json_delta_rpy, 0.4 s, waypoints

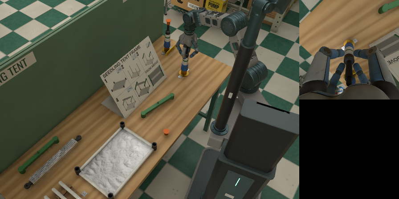R 390 494 173, 1 0 -100, 3 100 0, 44, tips 0 -31 158, 31 0 157, 0 31 157, -31 0 157. Base. Camera -911 156 1336, 58 26 -77, 41 -91 0

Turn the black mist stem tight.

{"arm": {"position": {"x": 0.4, "y": -0.3, "z": -0.4}, "rotation": {"roll": 0.0, "pitch": 0.0, "yaw": 53.4}, "grip": 0.23, "thumb": {"thumb_x": 0.0, "thumb_y": 6.0, "thumb_z": 0.0}, "index": {"index_x": -5.0, "index_y": 0.0, "index_z": 0.0}, "middle": {"middle_x": 0.0, "middle_y": -4.0, "middle_z": 0.0}, "ring": {"ring_x": 5.0, "ring_y": 0.0, "ring_z": 0.0}}, "base": {"forward": 0.1, "left": 0.0, "turn_left": 0.0}}
